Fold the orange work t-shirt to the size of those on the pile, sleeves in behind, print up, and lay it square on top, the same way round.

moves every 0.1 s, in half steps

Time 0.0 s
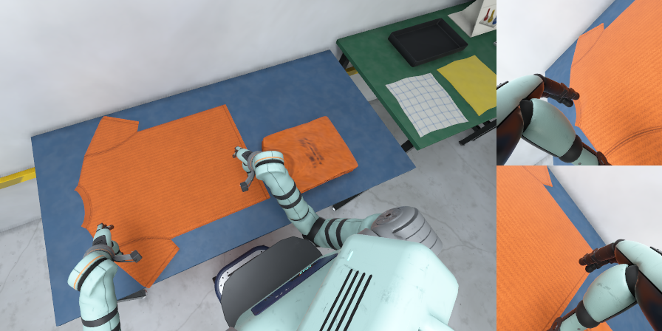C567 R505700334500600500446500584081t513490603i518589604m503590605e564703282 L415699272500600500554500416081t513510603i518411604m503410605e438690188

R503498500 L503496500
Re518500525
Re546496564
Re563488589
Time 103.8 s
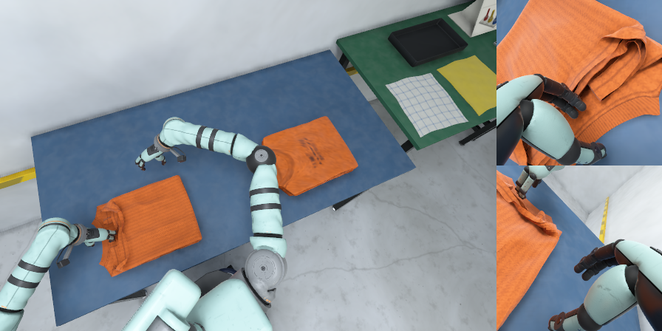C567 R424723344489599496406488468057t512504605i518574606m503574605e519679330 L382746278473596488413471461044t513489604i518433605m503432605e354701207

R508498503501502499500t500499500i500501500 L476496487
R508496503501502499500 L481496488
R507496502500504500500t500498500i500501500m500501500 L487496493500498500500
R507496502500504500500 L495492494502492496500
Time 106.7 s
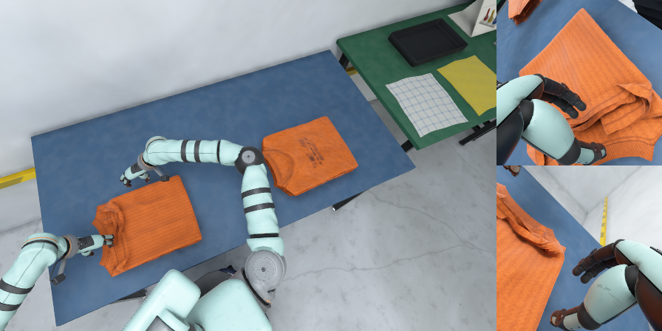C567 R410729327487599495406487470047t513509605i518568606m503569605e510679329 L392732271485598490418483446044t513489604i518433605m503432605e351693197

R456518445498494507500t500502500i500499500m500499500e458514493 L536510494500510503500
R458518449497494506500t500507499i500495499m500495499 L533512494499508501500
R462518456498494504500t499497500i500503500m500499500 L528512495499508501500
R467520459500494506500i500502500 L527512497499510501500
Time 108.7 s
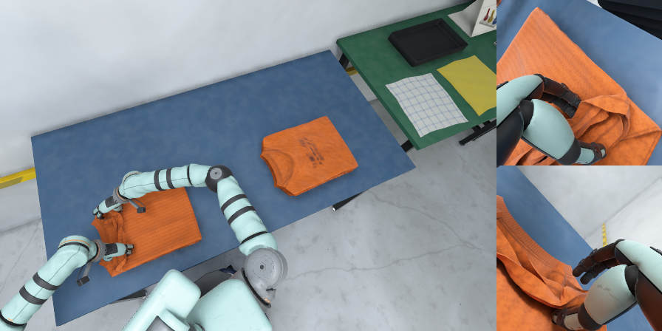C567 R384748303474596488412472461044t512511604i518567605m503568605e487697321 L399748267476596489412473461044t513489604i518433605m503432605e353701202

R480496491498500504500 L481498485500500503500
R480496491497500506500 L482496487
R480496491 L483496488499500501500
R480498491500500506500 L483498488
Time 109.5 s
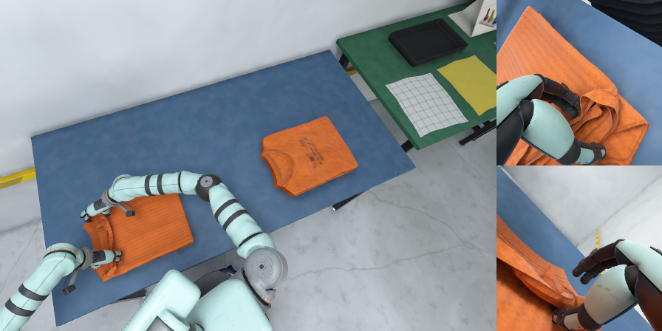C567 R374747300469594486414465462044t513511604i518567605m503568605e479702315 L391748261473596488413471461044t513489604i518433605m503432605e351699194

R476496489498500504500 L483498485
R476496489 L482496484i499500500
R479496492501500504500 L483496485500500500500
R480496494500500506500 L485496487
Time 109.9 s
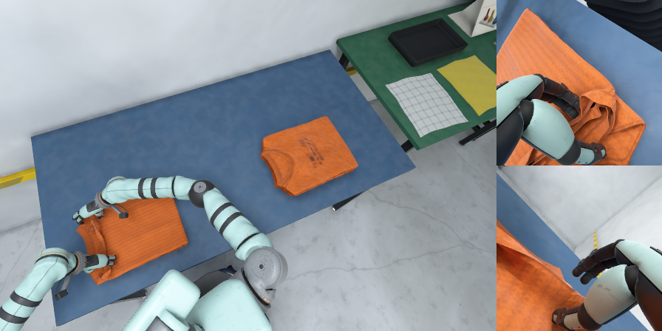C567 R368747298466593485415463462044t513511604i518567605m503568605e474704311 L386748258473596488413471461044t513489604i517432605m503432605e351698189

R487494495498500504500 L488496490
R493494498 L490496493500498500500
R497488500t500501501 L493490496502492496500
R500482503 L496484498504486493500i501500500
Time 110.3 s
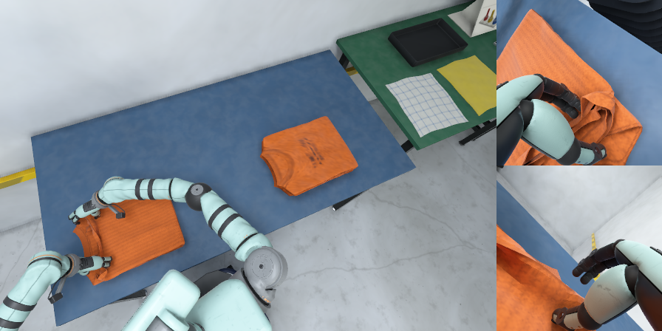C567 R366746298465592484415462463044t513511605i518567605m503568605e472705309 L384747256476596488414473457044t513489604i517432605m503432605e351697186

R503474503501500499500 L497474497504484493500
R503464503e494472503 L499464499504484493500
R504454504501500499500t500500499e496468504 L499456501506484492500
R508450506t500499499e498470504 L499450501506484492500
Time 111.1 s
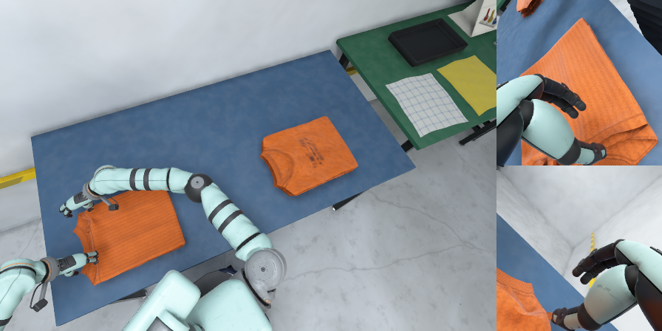C567 R367730301468594486414465462044t513511604i518567605m503568605e473693312 L383730257489599491424485437044t513489604i518433605m503432605e351688178

hold
R503496500
hold
B497495506
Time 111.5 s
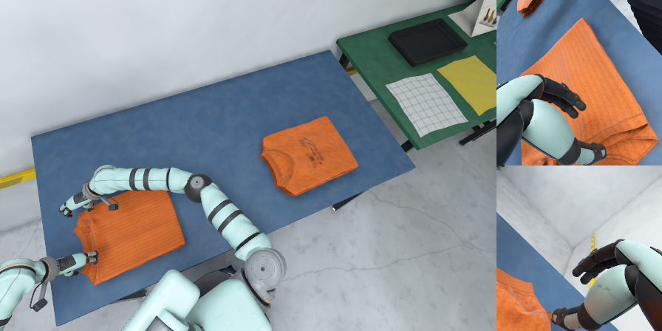C567 R367730301468594486414465462044t513511604i518567605m503568605e473693312 L382730257489599491424485437044t513489604i518433605m503432605e351688178

B493486516
B488475527
B484466537
B480458546
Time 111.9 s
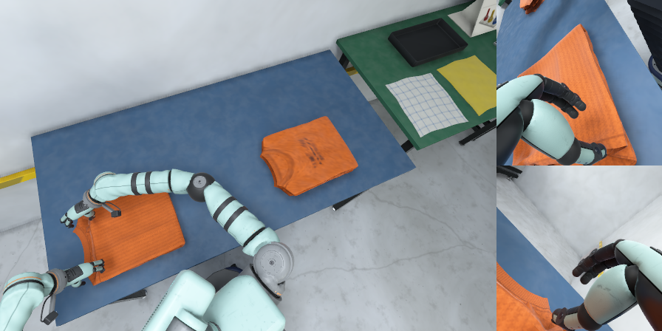C567 R371730291469594483418465454044t513511604i518567605m503568605e476693313 L391730249490599490430485430044t513489604i518433605m503432605e364688170

B477451553
B475445558
L501498501 B474442562
B474441564
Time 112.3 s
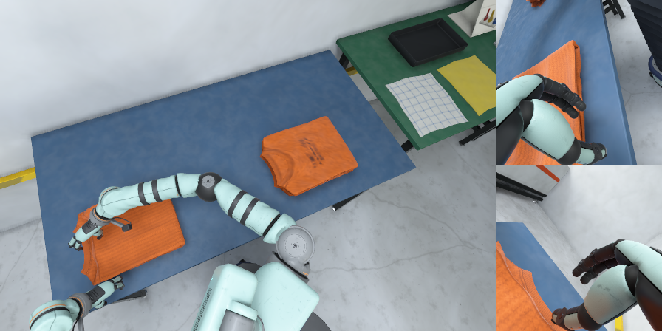C567 R383730274473594478428465440044t513511604i518567605m503568605e481693314 L410730236492599488444485418044t513489604i518433605m503432605e397688154

B474442563
B475445560
B477449555
B479455548
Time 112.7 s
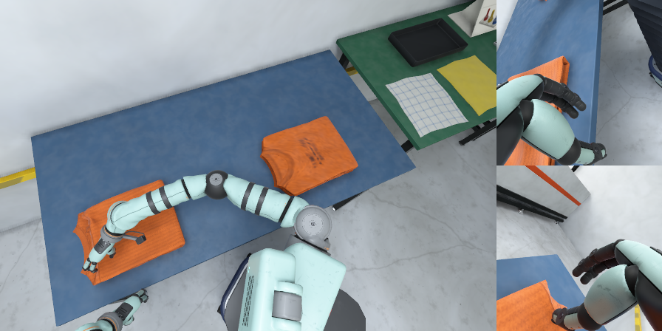C567 R397730259478594473440465428044t513511604i518567605m503568605e486693315 L430730227494599487459485410044t513489604i518433605m503432605e433688143

B482463540
B487473530
B492483519
B496492508
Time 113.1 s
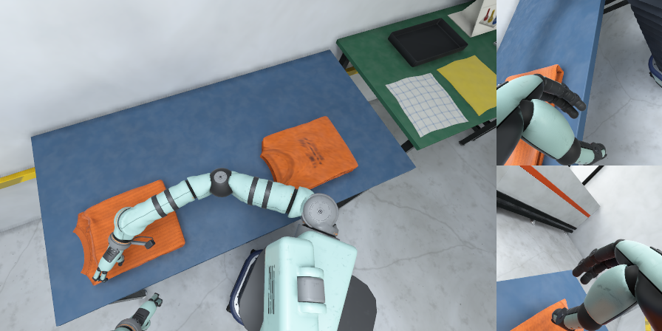C567 R404730254480594471446465423044t513511604i518567605m503568605e489693317 L440730224495599486467485407044t513489604i518433605m503432605e453688140

hold
hold
hold
hold
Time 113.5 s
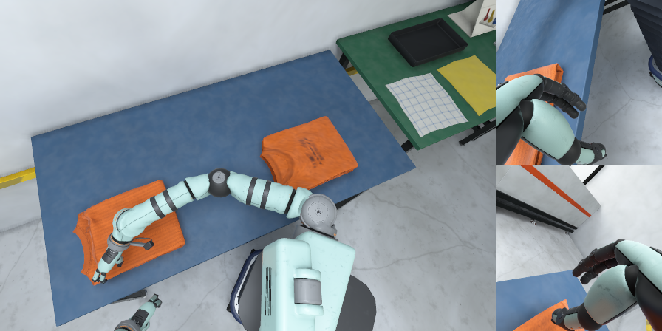C567 R404730253480594471446465423044t513511604i518567605m503568605e489693317 L440730224495599486467485407044t513489604i518433605m503432605e454688140

hold
hold
hold
R508496523501502499500 L500494506501492501500
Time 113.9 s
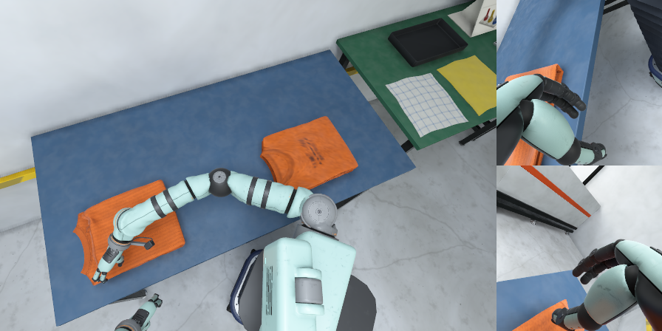C567 R404730254480594472446465423044t513511604i518567605m503568605e489693317 L440730224495599486468485407044t513489604i518433605m503432605e454688140

R511494547503504497500i500501500 L498490510503486500500
R513492557503504497500 L500488511503484500500
R513492557503506497500t500499500m500501500 L500490511503482500500t500501500i500499500m500499500
R514494558503506497500 L498490513503480500500
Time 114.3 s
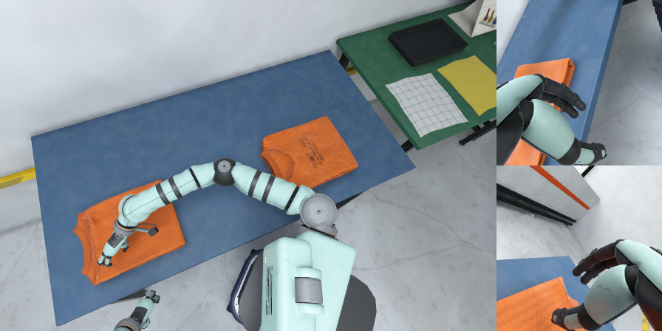C567 R406729267481595475442468425045t513511604i518568605m503568605e492691326 L439728227497599488480487403045t513489604i518432605m503432605e454687140

R512494560503504497500i500501500 L498490513504480502500
R512494560504506496500e515492527 L500490514503480503500
R514494561504506496500t500499500i500501500m500501500e515488527 L498490516503478500500t500501500i500499500m500499500
R514492561504506496500 L500492517503478500500
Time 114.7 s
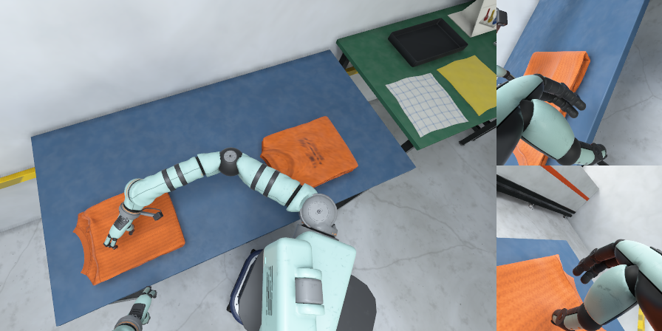C567 R408729280482596478438472427047t513510604i518569605m503569605e497689334 L438727230499599490497490401046t513490604i518431605m503431605e453686141

R514494561504506496500t500499500i500501500m500501500 L500494517504478502500t500501500i500499500m500499500
R512494560504506496500t500499500 L500492517504478502500t500501500
R512496560504506496500t500499500i500501500m500501500 L501492518504478502500t500501500i500499500m500499500
R513496557503506497500t500499500i500501500 L499494520504476502500
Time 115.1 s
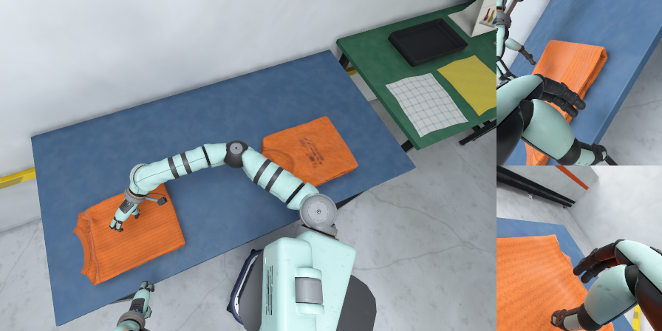C567 R410728294484597482434476429048t513509604i518570605m503570605e501688340 L437726234499600492514493401048t512491604i518431605m503430605e452686142

R514496556504506496500t500499500i500501500m500502501 L499494520504476502500t500501500i500498500m500499500
R514496553504508496500t500499500 L499494520504476502500
R514496550504508496500t500499500i500501500e511488514 L501494521504476502500t500502500m500499500
R513496546504506496500t500499500 L501496521504476502500t500501500
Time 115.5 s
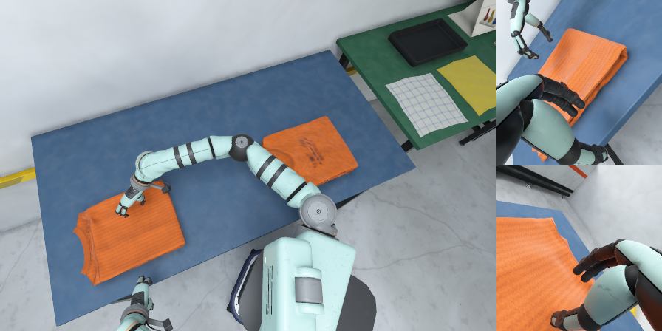C567 R413728305486598486429480432050t513508604i518571605m503571606e505686345 L437726239500600495533496406050t512492604i518429605m503429605e450686145

R513496540504506496500t500499500i500501500 L501496521506474500500t500501500m500499500
R515496536504508496500t500499500i500501500 L501496521506474500500m500499500
R515496533504508496500t500498500i500501500m501501500 L502496523504474502500t500501500i500499500m500499500
R513496529504504496500i500501500 L502496523504474502500m500499500
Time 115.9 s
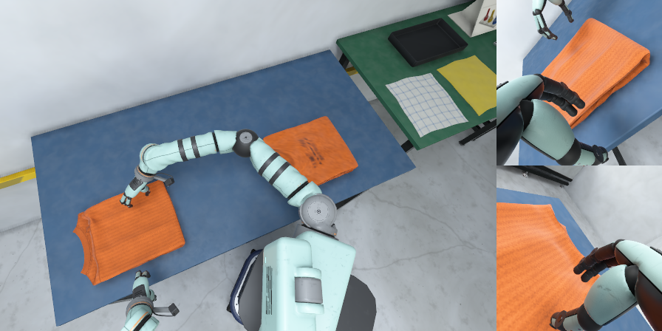C567 R415728313489599490425485435052t513507604i518571605m503572606e508684348 L437726244500600499551499414052t512493604i518429605m503428605e448687149

R513498526503502497500i500501500 L502498523503474500500t500502500m500499500
R513498523501502499500 L501498524501472501500t500501500
R513500523501502499500t500499500i500501500m500501500 L502498526501470504500t500501500i500499500m500499500
R513500523 L506500527501468504500
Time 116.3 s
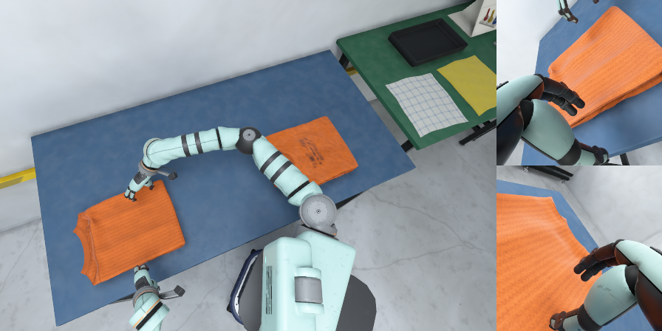C567 R418729319490599491424486436054t513506604i518572605m504573606e510684350 L436726249499600500569501428054t512494604i518428605m503428605e444687157

R513502523500502500500t500499500i500501500 L508502529501468501500t500501500i500498500m500499500
R512504522501504499500 L508504529501470501500m500499500
R514504520t500499500i500501500m500501500 L509504530500470503500t500502500m500499500
R514504517501502499500 L512504530501468504500m500499500
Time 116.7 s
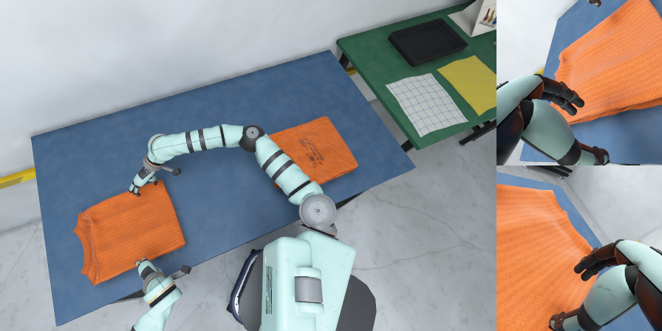C567 R420730324490599492423487437056t512505604i518573605m504573606e513685353 L438727256498600500584502446056t512495604i518426605m503427605e440686169

R511504517t500499500i500501500m500502500 L512506530501468504500m500499500
R511506517500502500500t500499500 L512508530500470503500
R511506514501502499500t500498500i500501500 L515508530501470501500t500501500i499499500m500499500
R511506512501502499500t500499500i500501500e501500501 L516508532503470503500
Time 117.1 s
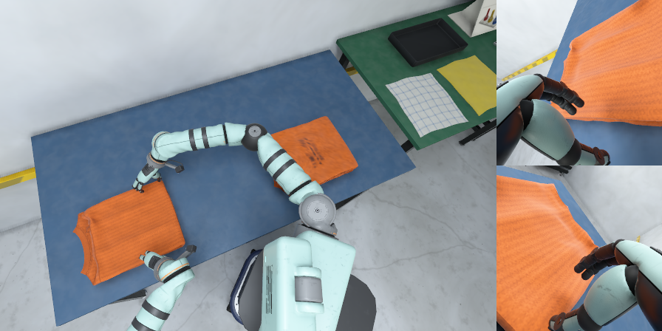C567 R422732328491599493422488439058t512504604i518574605m504575606e515686354 L440730263496600500595504468058t512496604i518426605m503426605e438684183

R511506512t500499500i500502500e501500501 L516510532501472504500i500499500m500499500
R508508512501502499500i500501500 L515510530500472503500i500499500m500499500
R508508509t500499500i500501500m500501500 L515510530500472503500t500501500i500499500m500499500
R507508507501502499500 L515512530501474501500i500499500m500499500
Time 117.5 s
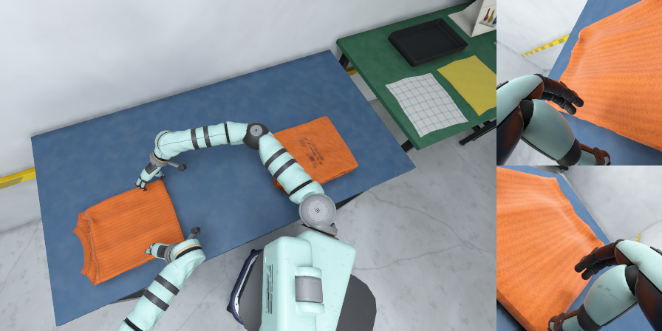C567 R423735330492599493421489440059t512504604i518575605m504575606e516685355 L443733270493600499599506489059t512496604i518425605m503425605e439680199

R507508507t500498500i500501500 L516512529501474501500t500502500i500499500m500499500
R507508504500502500500t500499500m500501500 L516512529501474501500
R506506503500502500500t500499500i500501500m500501500 L518512530501476501500i500499500m500499500e522478561
R506506503501502499500 L519512529501478501500i500499500e540434572
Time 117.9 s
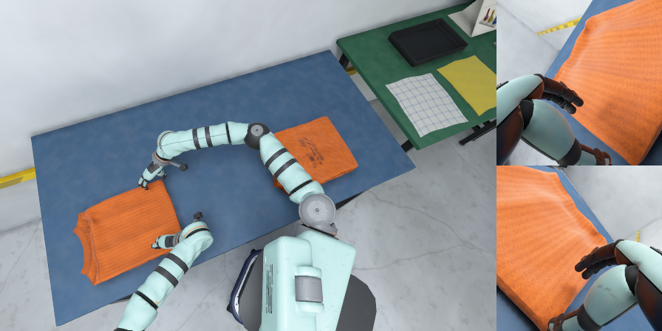C567 R424737332492599494420490441061t512503604i518576605m504576606e517686356 L446737277493600498599507508061t512498604i518424605m503424605e443675213

R506508500t500499500i500501500m500501500 L516510526501478501500i500499500m500499500e560404578
R506506500 L513506523501478501500i500499500m500499500e569416576
R504506499501502499500e493506496 L512504522501482501500e563444564
L507500513501490501500e540474539
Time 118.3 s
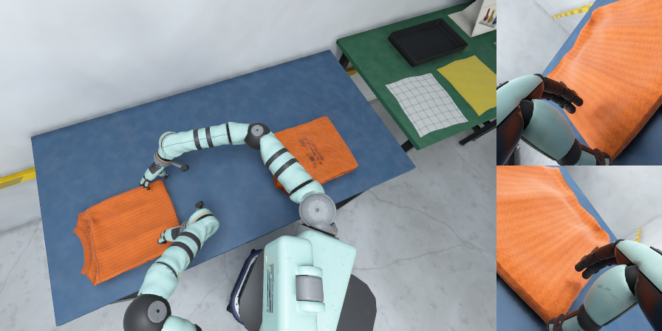C567 R425739333493600495419491442063t512502604i518577605m504577606e518687356 L449739283491600497597509523062t512498604i518423605m503423605e457657229

Le510496510
hold
L500498497
hold
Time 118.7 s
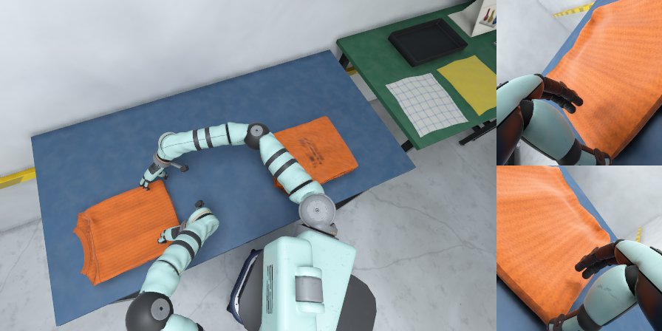C567 R425739332493600495419491442063t512502604i518577605m504577606e517687356 L449739283492600498597509524063t512498604i518423605m503423605e459656230

hold
R502502496 L500502497
R500510494500498500500 L500510497500504500500
R499516493501496501500 L497516497500508500500
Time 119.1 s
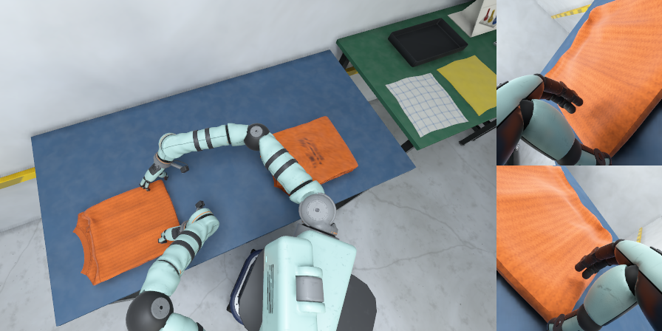C567 R425741332493600495420491441063t512502604i518577605m504577606e517688356 L449741283491600498597509521063t512498604i518423605m503423605e458657231

R499518493501496501500 L497518497501508501500
R497518494500496500500 L499520499501508501500
R497518491500496500500 L499522499500508500500
R497520491500496500500 L497520497500508500500
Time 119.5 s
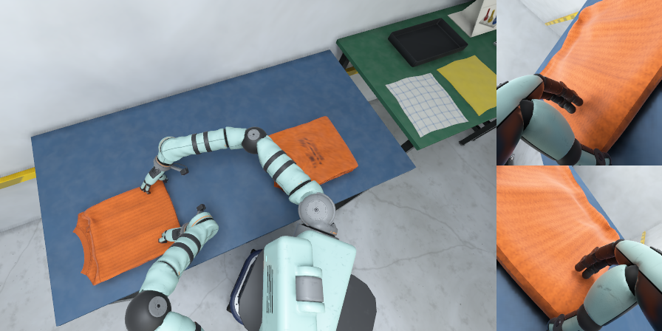C567 R424746331493600494422491438063t512502604i518577605m504577606e516691354 L448747283491600498598509515063t512498604i518423605m503423605e456660231

R499520493500496500500 L497518497500508500500
R499516493501496501500 L497516497500506500500
R500510494 L500512497501506501500
R502504496 L500506497
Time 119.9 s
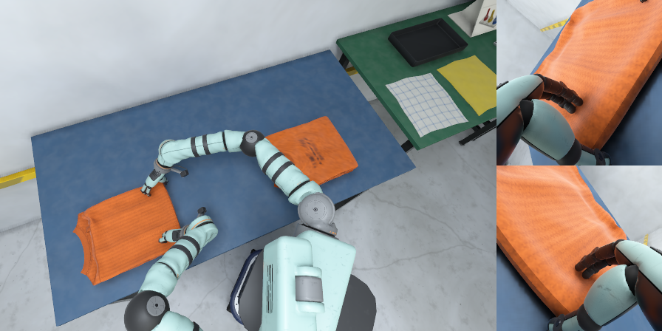C567 R423750330493600495423491436063t512502604i518577605m504577606e514695353 L447750283490600499599510511063t512498604i518423605m503423605e455663230

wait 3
Rm499501500
hold
R502496496m499501499
hold
hold
R500496497
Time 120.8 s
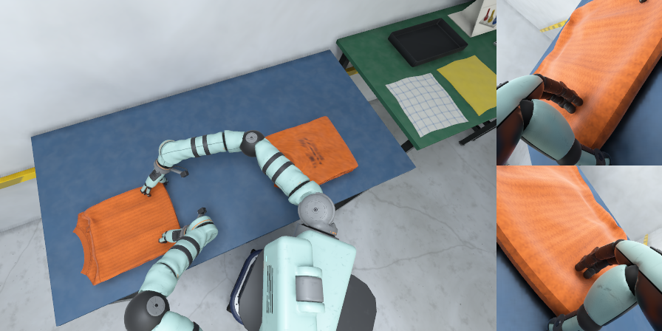C567 R423750330493600495423491436063t512502604i518577605m503578605e514695353 L447750283490600499599510511063t512498604i518423605m503423605e455664230

Rm501500501
R502500496 L501498499
R502504496 L501500499
R501504499 L500502497
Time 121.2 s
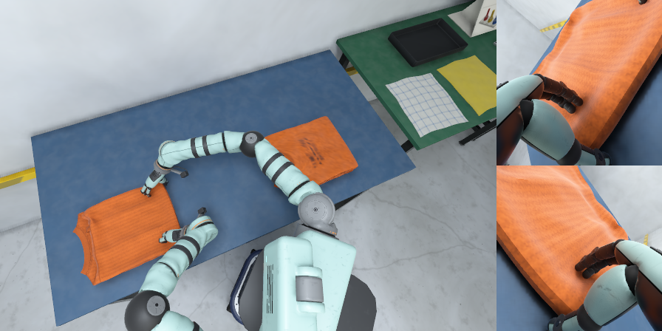C567 R423751330493600494423491437063t512502604i518577605m504577605e514695353 L447751283490600499599510511063t512498604i518423605m503423605e455664230

R501504499 L500502497
R502504496500498500500 L501502499
R502504496i499501500 L501502499
L500502497
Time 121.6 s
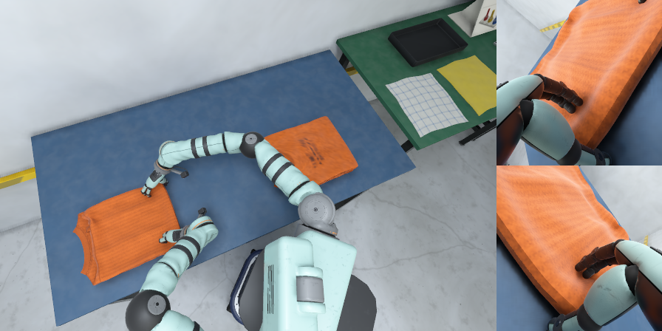C567 R423752330492599494424490436063t512502604i518577605m504577605e514696353 L447752283490600499599510511063t512498604i518423605m503423605e455665231

L500502497
R500504497
hold
R503504497 L499500499m500499501
hold
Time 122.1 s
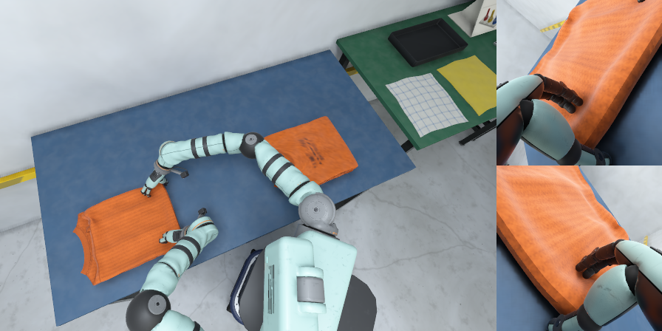C567 R423752330492599494424490436063t512501604i517577605m504577605e514697353 L447752283490599499599510511063t512498604i518423605m503423605e455665231

L500500497
R501506499t501502500i501498500m500498500 L500502497t501498500i500502500m500502500
R500506497t501504500m500499500 L499502499t500495501i500503501m500501500
R499504496t501510500i500495500m500497500 Lt501490501i500507501m500503500
Rt501519499i500489500m500493500 L496500498t501482499i500512500m500506499
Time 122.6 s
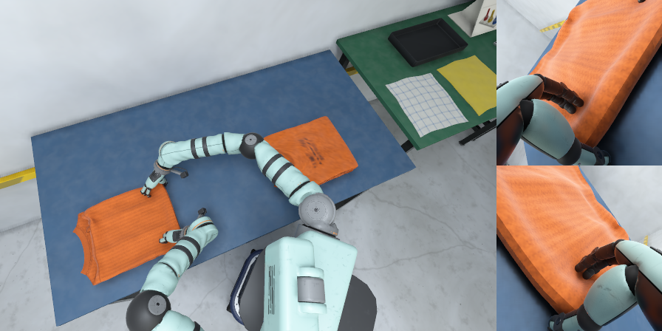C567 R422752330492599494424490436056t513506604i518575605m503575605e513697352 L447752283490599499599510511057t513494605i518426606m503424605e455665231

R499504496t501520499i500487500m500492500 Lt501481499i500512500
Rt501526495i500481498m500488499 L497502497t501477496i500517498m500509499
R503504497t501517496m500489499 Lt501486497m500510500
Rt500508498i500488498m500491499 L500500497t500497499i500510498
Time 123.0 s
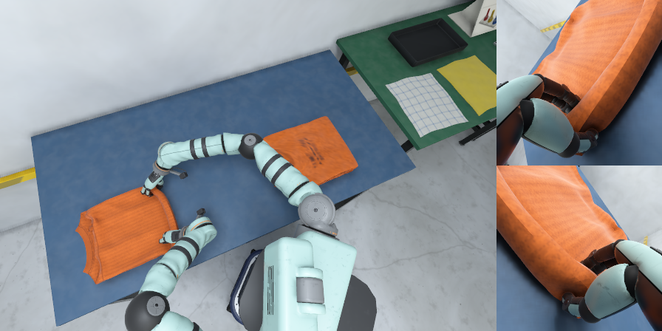C567 R422752329492599494424490436020t514530601i518561604m503564604e513697352 L446752283490599499599510511023t514472602i518438605m503435604e454666230

R501506499t500500501i500493499m500494500 L499500499500500497500t499504501i500505500
R499504499t499495502i500497500m500498501 L499502499t499507501i500501500m500501500
Rt499490502i500501500m500500501 L499502499t499508502i500499501m500500501
R501506499t499488502i500504501m500502501 L499502499t499508501i500497500m500499501
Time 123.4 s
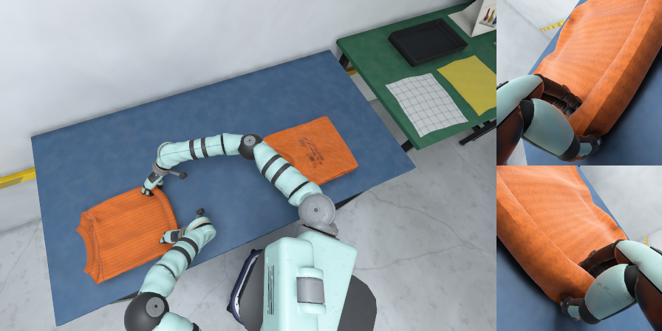C567 R421752329492599494424490436025t514523603i518560604m503561604e513697351 L445752283490600499599510511030t513480604i518439605m503437604e454666230

R500506497i500502501m500500501 L496502498t499504501i500499501m500502501
Rt499494501
R497504497t499501500i500500501 Lt500498500i500501500
Rt500505500m500501501 L496502498t500495499i500502499
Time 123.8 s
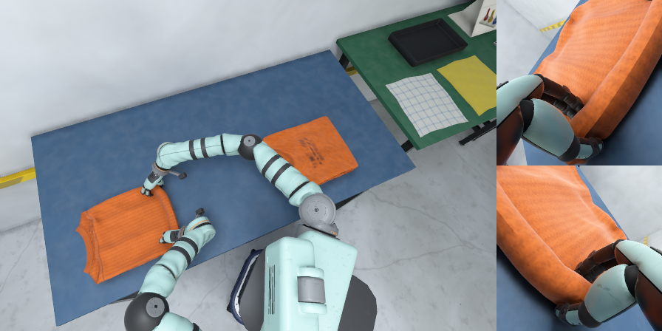C567 R421752328492599494424490436031t513517604i518559605m503560604e512697351 L445752283490600499599510511031t513482605i518440605m503438605e454666230

R499506496t501513498i499495499m500499500 L494502497t501487497i500507498m500503499
R499506496t502522494i499489497m500495499 Lt502479494i500512497m500506498
R497504497t503528490i499483495m500492498 L497504497t502474490i499517495m500508497
Rt502523490i500484495m500492498 L497502497t502478491m501508498
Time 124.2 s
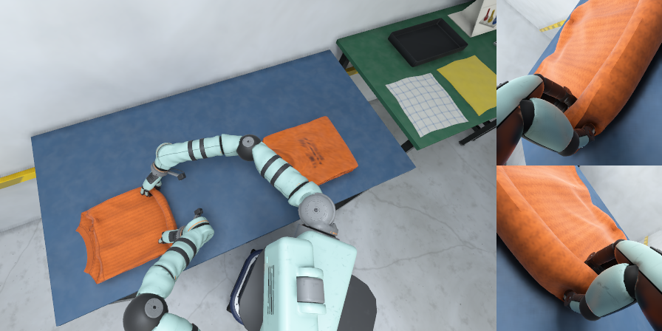C567 R420752328492599494424490436008t514534601i517553603m503556603e511697350 L444752283490600499599510511008t515466600i517447603m503444603e453666229

R501504499i500486496m500493499 Lt501484494i499514496m501507499
R501504499t501517492i499486495 L500502497m500506499
R501504499i499486495m500493499 L497504497t501485494i500515495m500506499
R500506497t501518492i499485495 Lt501484492i500516494m500507498
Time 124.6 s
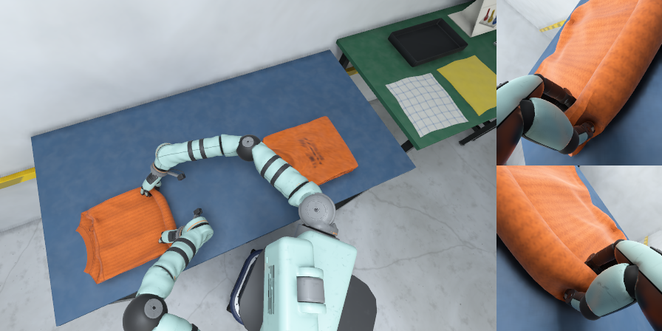C567 R420752327492599494424490436006t514534601i517551604m503554603e511697350 L443752283490600499599510511005t515465601i517448604m503447603e453666229

Rt502519491m501492498 L499502496t501483492i500516494m500507498
R499506499i500485495 L497504497t501482492m500507498
R499506499t502520490i500484494m501492498 L497504497i499517494m500507498
R500506497 L496504496t501481491
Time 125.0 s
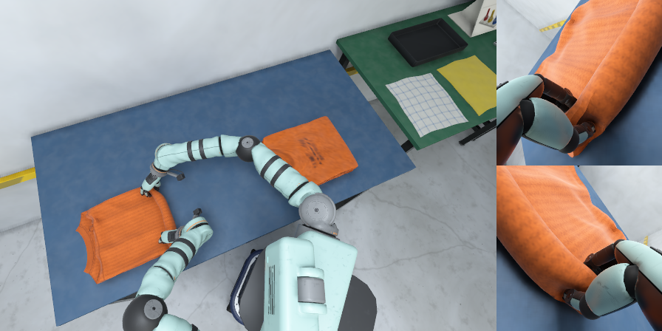C567 R419752327492599494424490436006t515533602i518550604m504552604e511697350 L443752283490600499599510511004t515465602i517449604m503448604e453666229

R499506496t501521490 Lm501507498
Rm500492498 L497504497i500518493m501508498
Rt501522490 Lt501480490
R501504499i498484493
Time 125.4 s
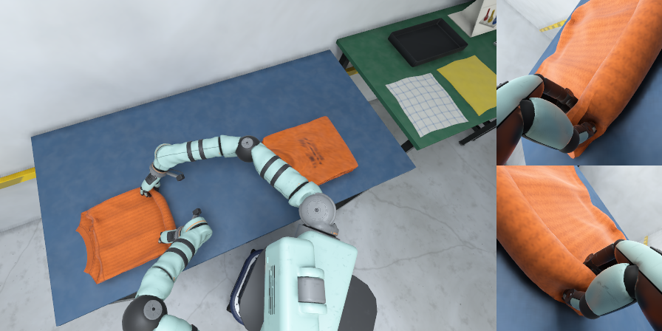C567 R419752327492599494424490436005t515533602i518550604m504551604e510697349 L442752283490600499599510511004t516466602i519450605m504450604e453666228

R501506499t501523489m500492497 Lt500479490m500508497
L499502499i497518492
Lt500478489
Ri502483493 L500504497
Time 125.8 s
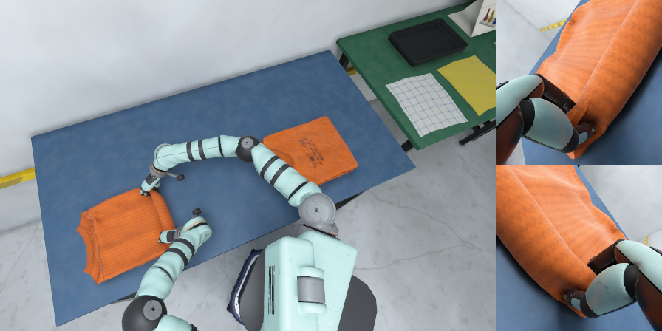C567 R419752327492599494424490436005t514534603i514550604m504551604e510697349 L442752283491600499599510511003t514466602i513450604m503450604e453666228

hold
hold
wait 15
R500500500 L500498497
R500494500 L499492496
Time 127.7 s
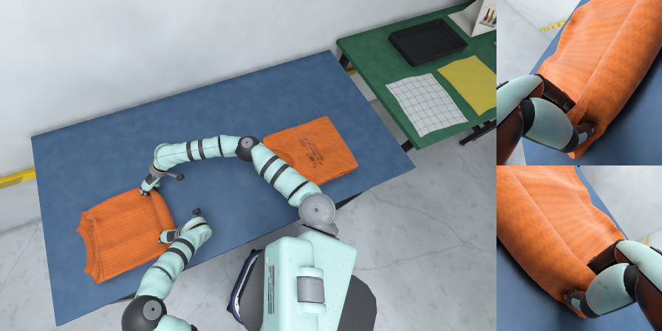C567 R419751327492600494424490436005t514533603i514550604m504551604e510697349 L442751283491600499599509511003t514466602i514450605m503450604e453666228

R499490499 L499488496
R499486499 L499484496
R500482497500502500500 L500480494i503519492
R500478497 L500478494
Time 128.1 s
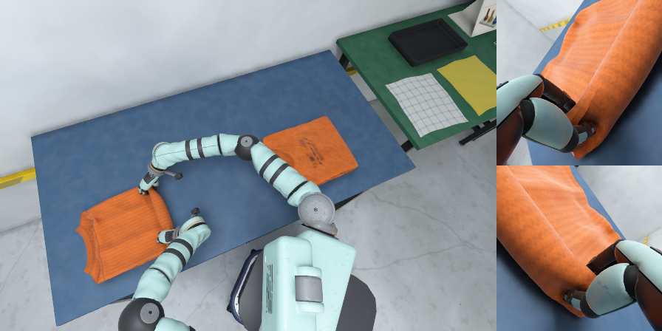C567 R418749327493600494423490436004t513534603i514550604m504550604e510695350 L442748282491600499599509511003t515466602i515450605m504450604e453663227

R499476496 L499478496499500501500t502478489
R499476496 L497478497
R499476496 L497476497m500508496
R496472496 L496472496
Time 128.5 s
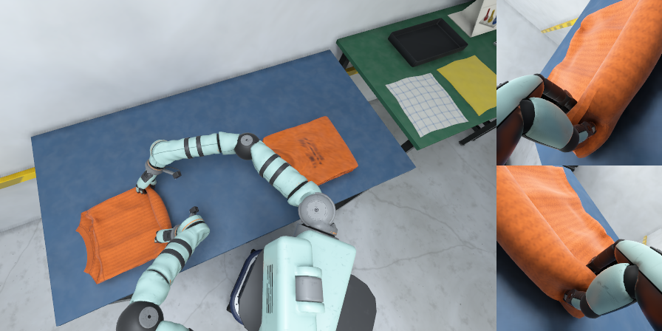C567 R418744327493600494423491436004t513534603i514550604m504550604e510693350 L441743282490600499599510511003t516465602i516449605m503450604e453660226

R496468496499500501500 L497470494501500501500
R495466494 L497468494500500503500
R495464494499500501500 L493464496
R493464493499500501500 L492462494500500503500
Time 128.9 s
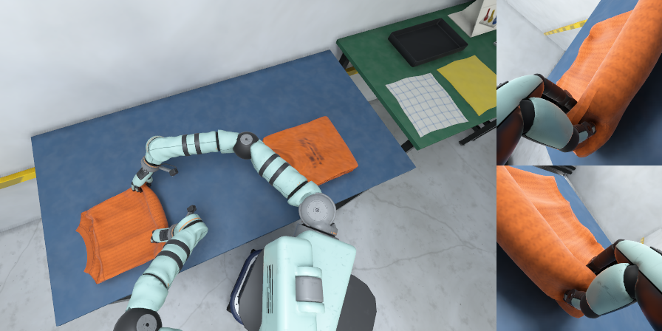C567 R416737326492599493424489437004t513534603i514550604m504550604e509690349 L439736281489599499599511510003t516465602i516449605m503450604e454656223

R493460493499500501500 L492460494
R493458493 L490458493499500501500
R492456494500500503500 L493458493500500503500
R493454493 L493456493500500503500
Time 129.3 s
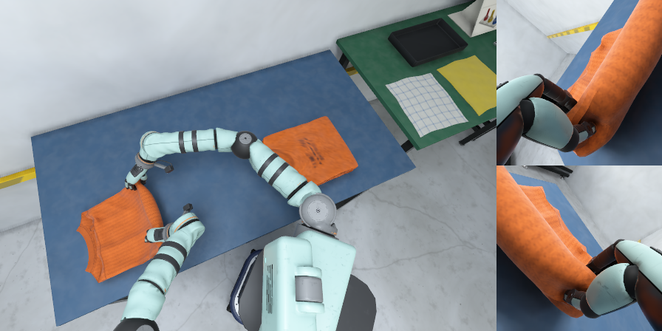C567 R414728325490599492424487436004t513534603i514550604m504550604e507687347 L437728280487599499599513510003t516465602i516449605m503450604e454651220

R495454494499500501500e488478487 L493454493
R495454494497500503500 L495454494500500503500
R497452494 L496454496
R500452497500502503500 L497452497500500503500
